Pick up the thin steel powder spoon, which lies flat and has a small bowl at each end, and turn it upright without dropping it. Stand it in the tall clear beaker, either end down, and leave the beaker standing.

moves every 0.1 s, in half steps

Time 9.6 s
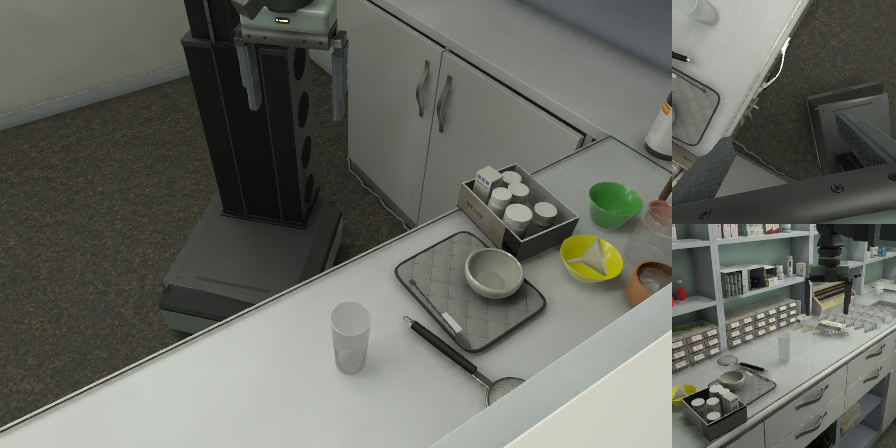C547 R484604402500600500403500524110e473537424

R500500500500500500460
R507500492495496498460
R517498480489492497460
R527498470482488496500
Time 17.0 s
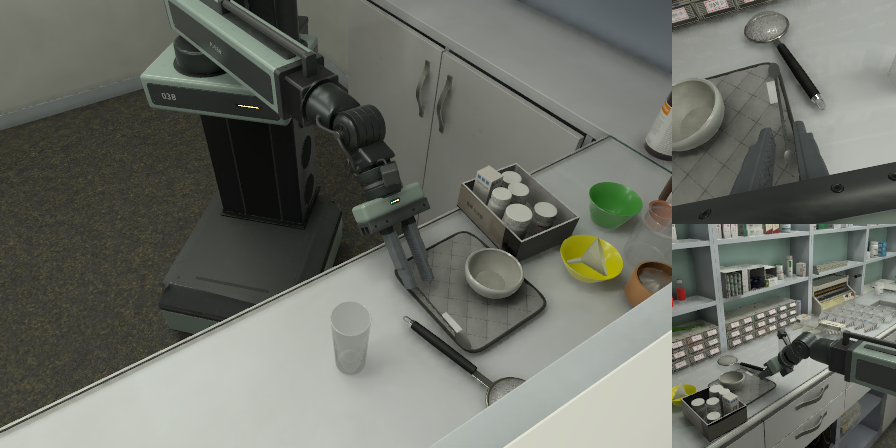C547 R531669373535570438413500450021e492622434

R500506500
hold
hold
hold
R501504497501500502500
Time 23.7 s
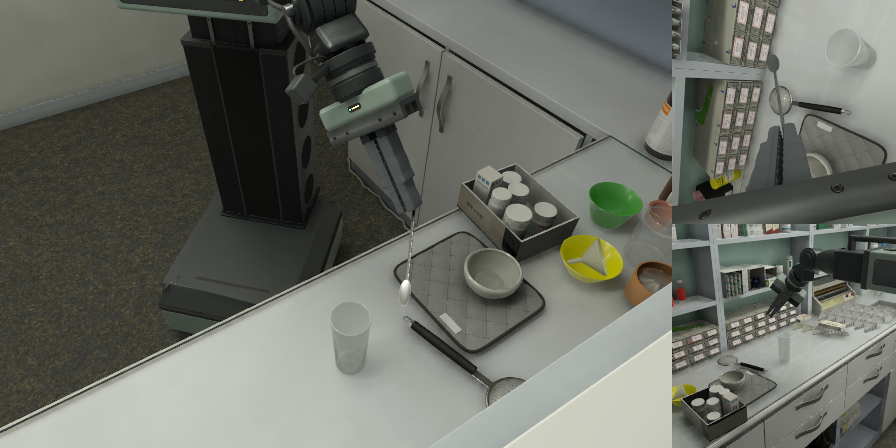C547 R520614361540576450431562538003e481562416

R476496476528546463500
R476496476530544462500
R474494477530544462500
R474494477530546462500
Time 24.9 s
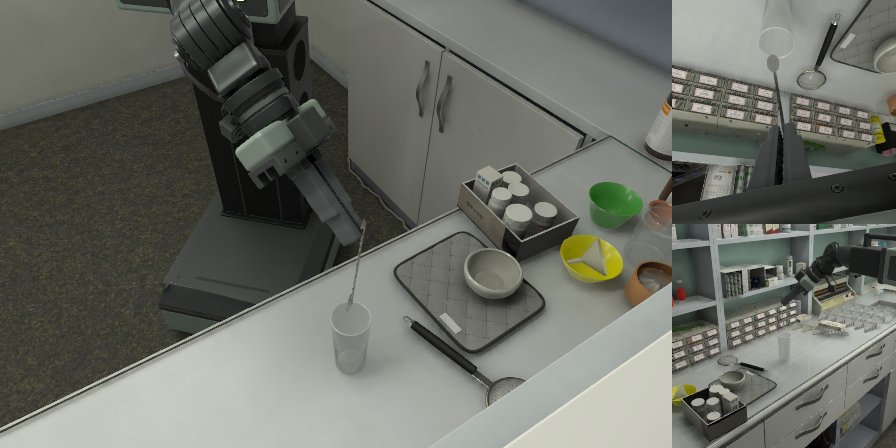C547 R503609345556569454552514584003e458563399

R485492488518524479500
R492496493511512490500
R496498497503504496500
R500498500
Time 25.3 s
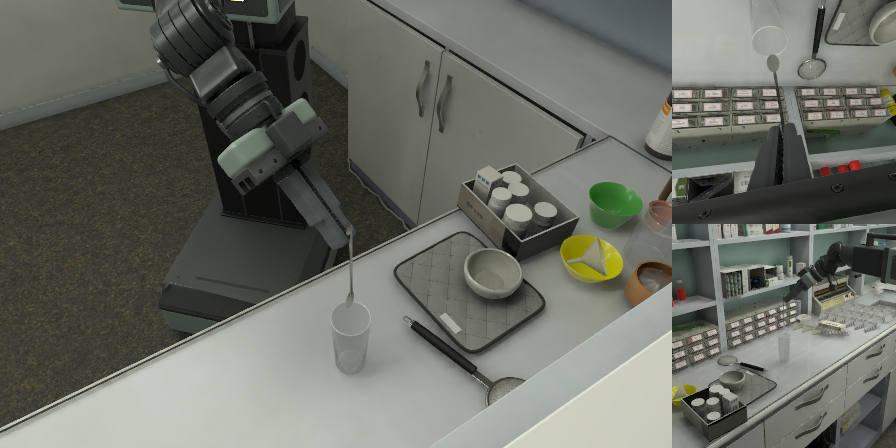C547 R501608343558567454562500578003e455563398

R501498502500500500500
R500500500
R500508500e501506497
R500522500e501520497
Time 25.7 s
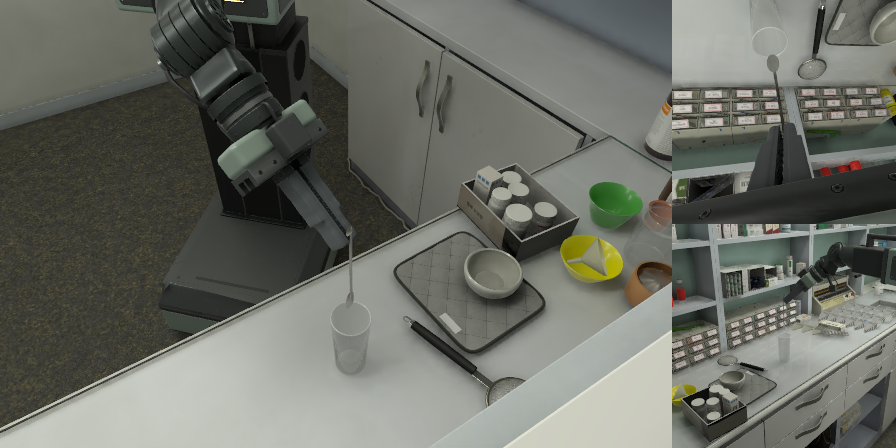C547 R501609343558568454562500578003e455563398

R500536500e502536499
R500548500e503542496
R500558500e506544495
R500556500e504544495
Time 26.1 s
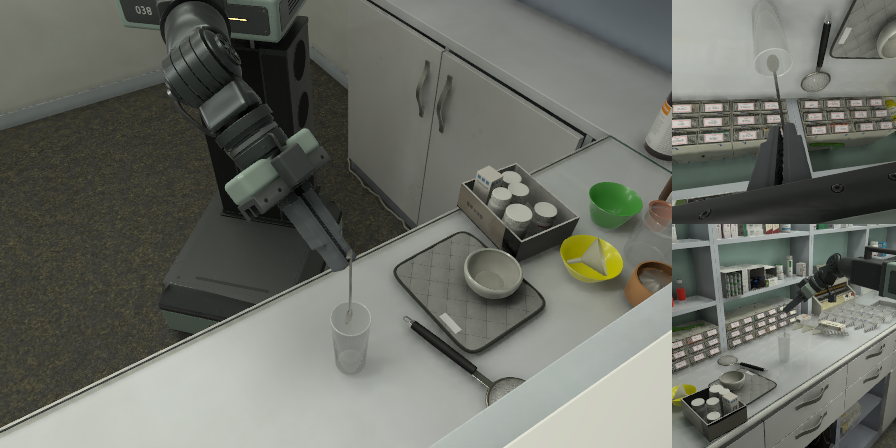C547 R501620343557569455562500578003e456572397

R500550500e501544497
R500548500e500542500
R500548500e502542499
R500550500e502542499
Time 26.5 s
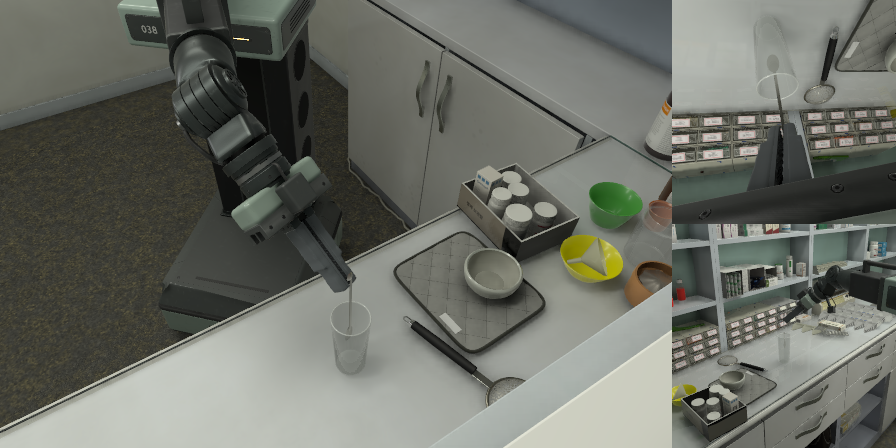C547 R501630343557569455562500578003e456582397

R500548500e500544500
R500538500e496542502
R500524500e495530503
Re498508501
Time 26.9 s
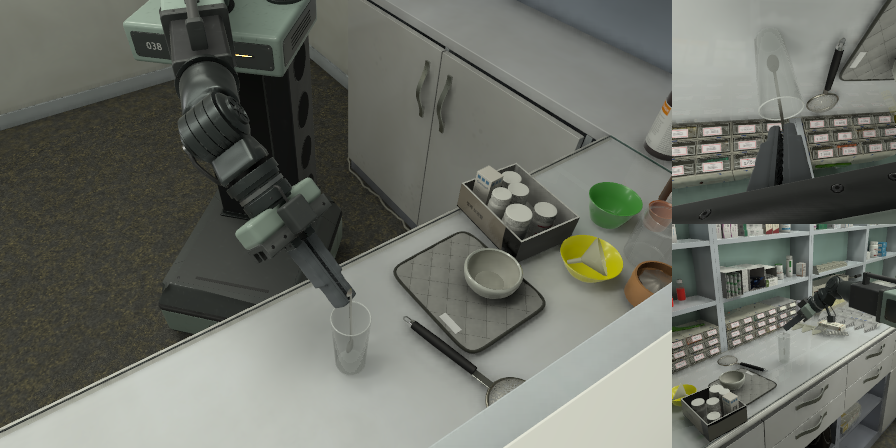C547 R501637343558567454562500578003e455591398

hold
hold
hold
hold
R500502500501500502500
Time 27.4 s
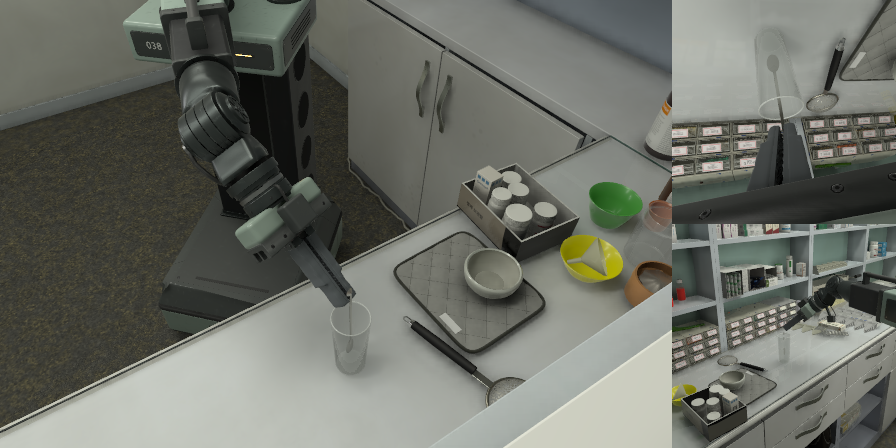C547 R501636343557568454562500578003e455591398

R500506500504500503500
R500508500505500504500
R502508499503500505500
R502508499503500505500
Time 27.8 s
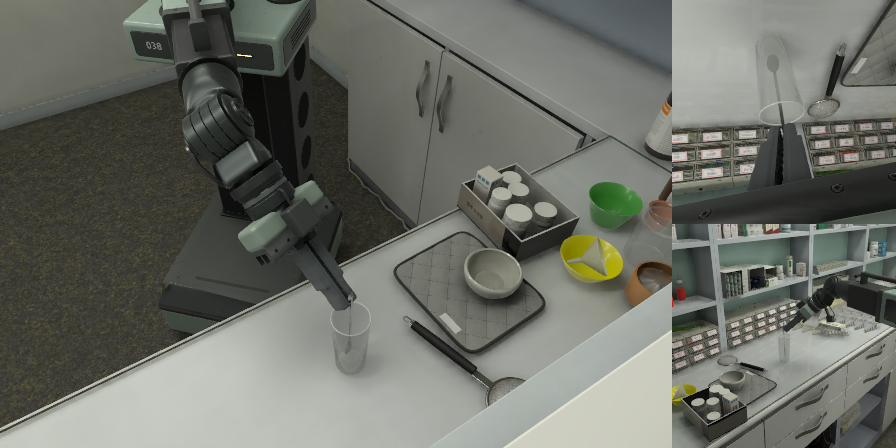C547 R501638343555570456562501578003e457591397

R502508499505500504500
R500508500505500504500
R500510500505500504500
R502508499505500504500
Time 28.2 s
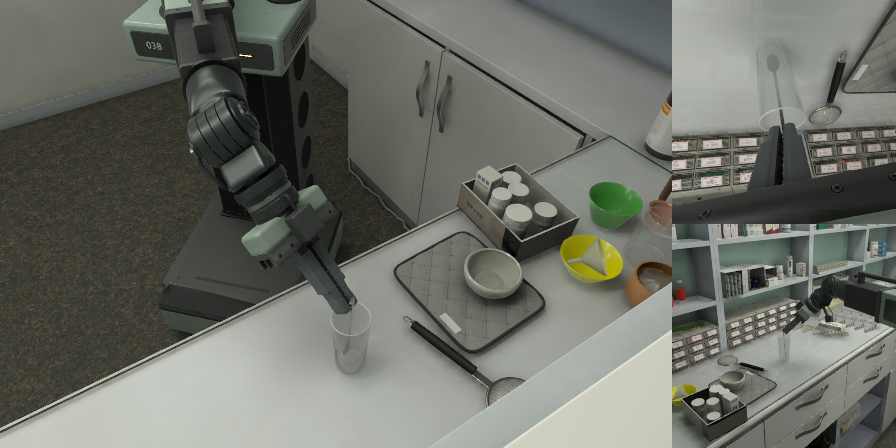C547 R501640343553574458562500578003e458591395

R502508499503500505500
R502508499503500505500
R504508498505500504500
R505508497505500504500
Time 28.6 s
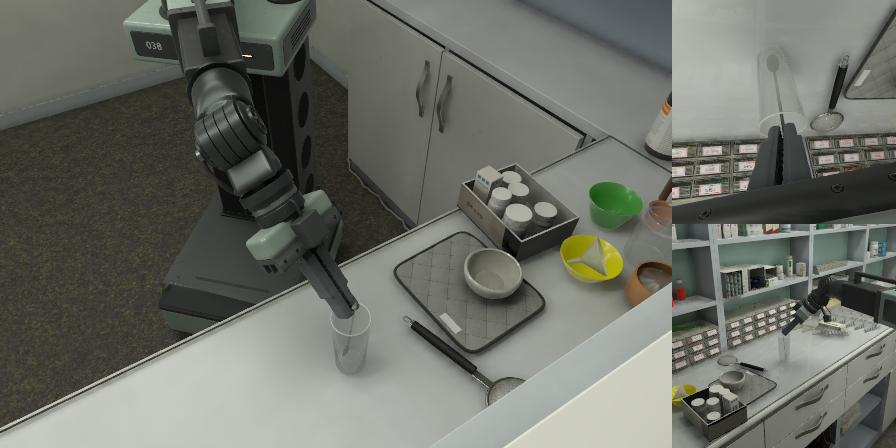C547 R502642342551576460562500578003e460591393

R505506497503500505500
R505506497503500505500
R503506496504500503500
R498500501500500500500
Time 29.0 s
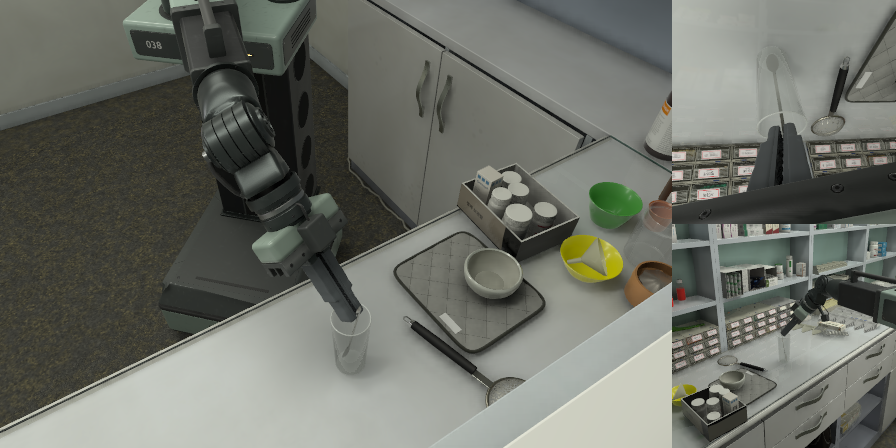C547 R503643342549578461562500578003e462591391

hold
hold
hold
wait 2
R499500498500500500510
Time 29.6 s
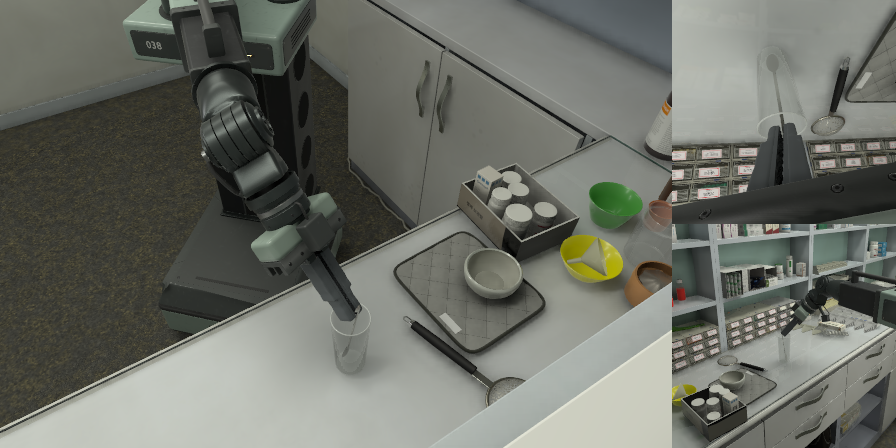C547 R503643342549578461562501578003e462591392

hold
hold
hold
hold
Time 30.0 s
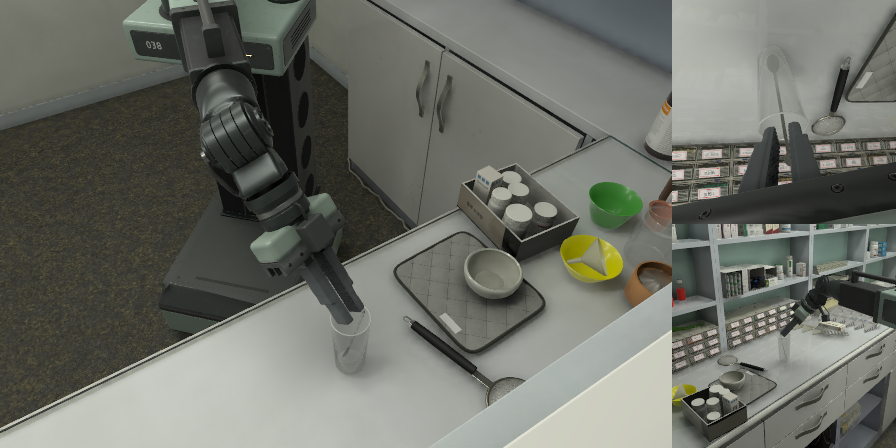C547 R502643342549578461562500578013e462591392

hold
R499498503499500498500
R494490505497500495500
R489482508493500490500
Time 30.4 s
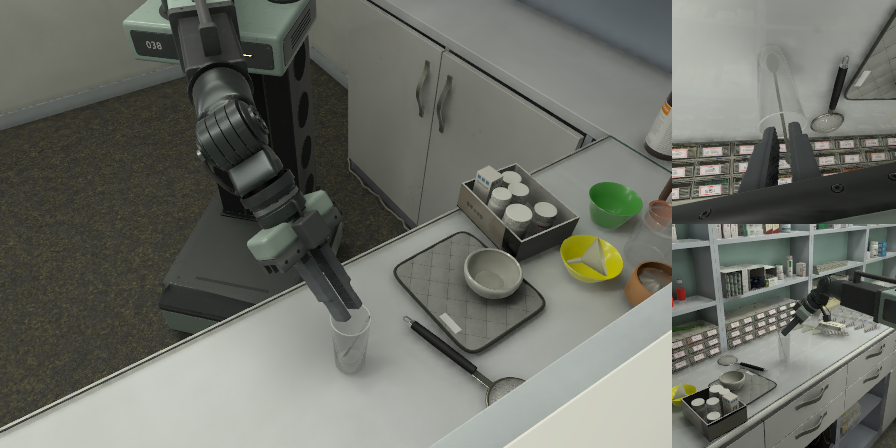C547 R502641342551576459562500578013e461591393

R483472516489500488500
R474464523486500482500
R463458529485500481500
R459456533484500482540
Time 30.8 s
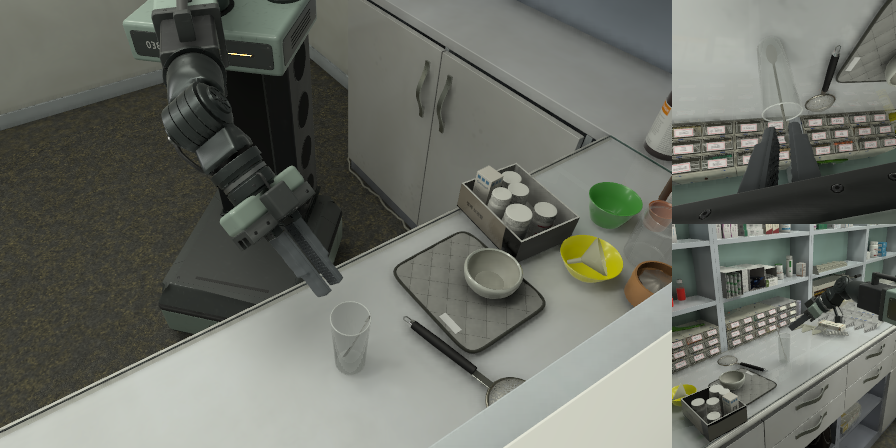C547 R495634348560564452562500578013e450591403

R456456537484500482540
R452458539486500482540
R458466536489500488540
R467476528493500490536
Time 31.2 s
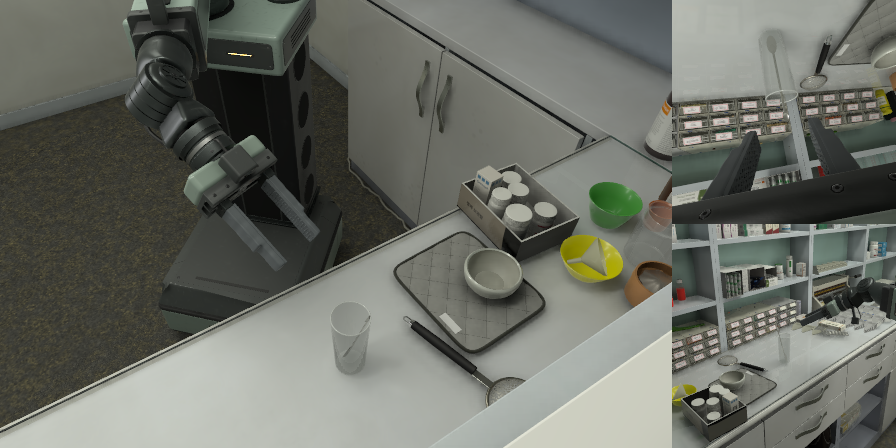C547 R485625356567552446562501578053e438591415

R481486515
R495494503499500498500
hold
R500500500
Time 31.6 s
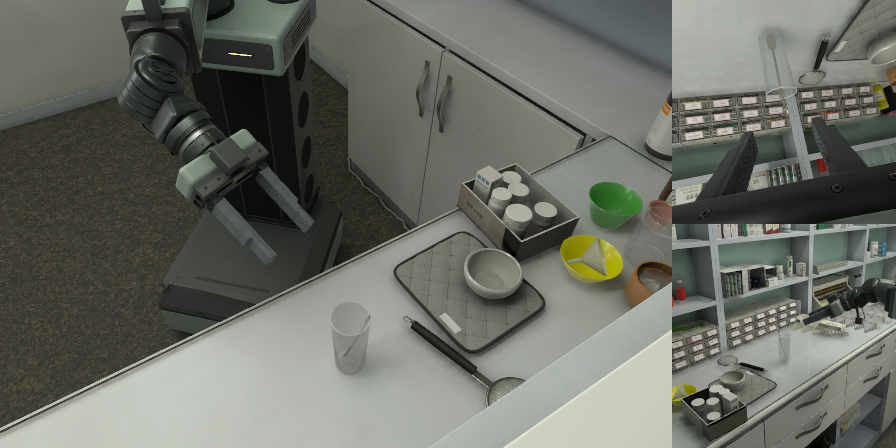C547 R484624357568550446562500578060e435591418

hold
hold
hold
hold
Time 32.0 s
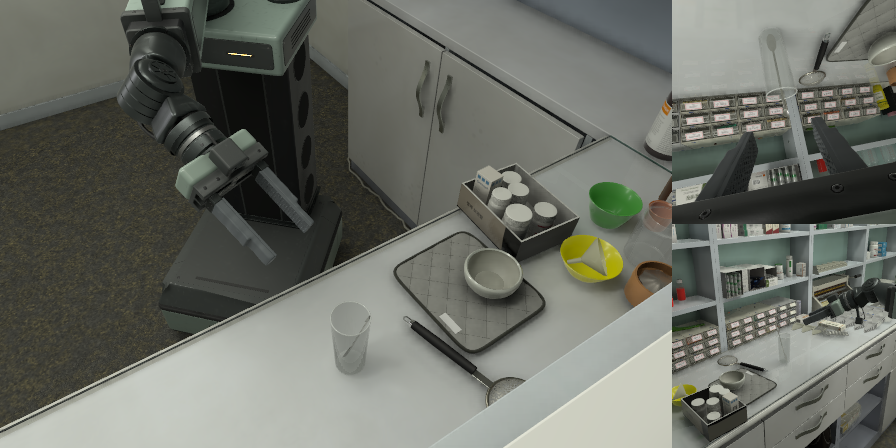C547 R483624357567550446562500578060e435591418

hold
hold
hold
hold
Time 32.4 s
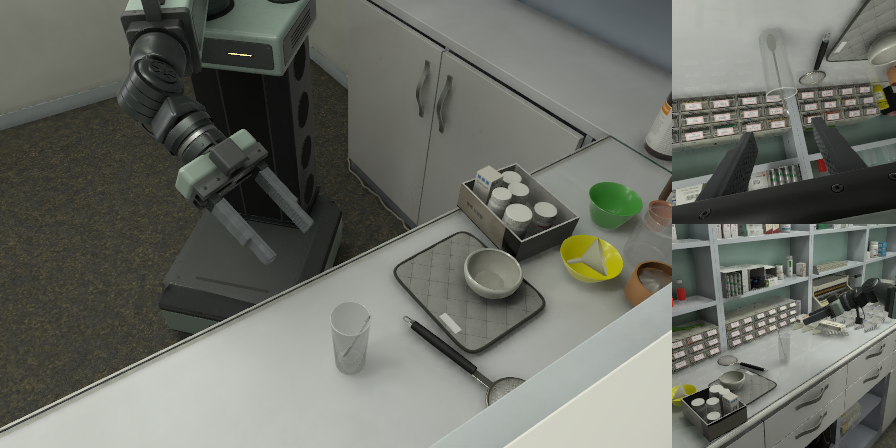C547 R483624357567550446562500578060e435591418

done
